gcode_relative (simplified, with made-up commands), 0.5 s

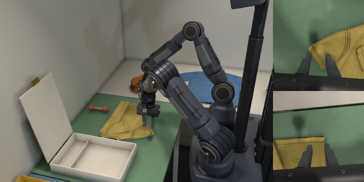R 476 -292 58, -1 0 -100, -100 0 1, 28. L 411 -55 58, 0 0 -100, 100 0 0, 32. Base. Camera 67 1131 984, 28 -82 -50, -95 -30 -3

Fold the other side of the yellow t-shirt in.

T1 G91 G1 X-0.3 Y0.2 Z-29.0
T2 G91 G1 X-5.1 Y-4.5 Z-29.1
